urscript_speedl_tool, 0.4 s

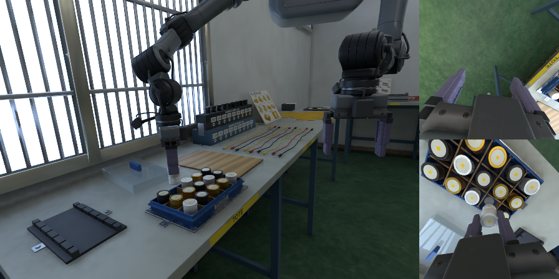R -116 223 612, 0 100 0, 16 0 -99, 34. L 313 162 496, 0 100 0, -96 0 27, 94. Base. Camera 332, -1 24 97, 100 6 0

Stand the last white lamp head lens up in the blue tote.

speedl(in_tool([0.000, 0.000, 0.035, 0.00, 0.00, 0.00]), a=5) # right
rq_move(254) # right
speedl(in_tool([0.000, 0.000, 0.000, 0.00, 0.00, 0.00]), a=5) # left
rq_move(0) # left
set_base([0.000, 0.000, 0.000])
